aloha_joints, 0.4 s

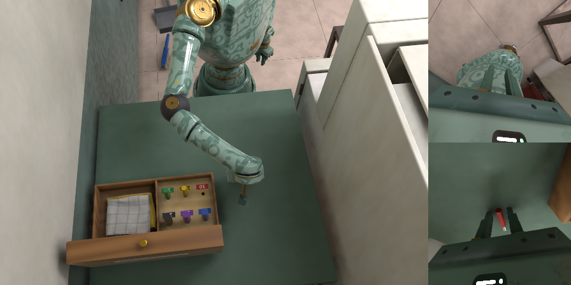R joints 58 63 -54 70 130 -119 -90, 444 -473 876, -23 25 -94, -73 -68 0, 31. L joints -20 36 -52 86 10 -49 -24, 38 256 515, -1 1 -100, 99 -16 -1, 24. Torso joints 322. Base. Camera 738 -955 2086, -32 38 -87, 78 62 -2
[-0.341, 0.631, -0.909, 1.500, 0.178, -0.863, -0.419, 0.22, 1.012, 1.094, -0.941, 1.217, 2.262, -2.084, -1.576, 0.29, 0.322, 0.000, 0.000, 0.000]

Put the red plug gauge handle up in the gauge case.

[-0.340, 0.631, -0.909, 1.500, 0.179, -0.863, -0.419, 0.22, 1.010, 1.091, -0.940, 1.213, 2.256, -2.080, -1.581, 0.00, 0.322, 0.000, 0.000, 0.000]
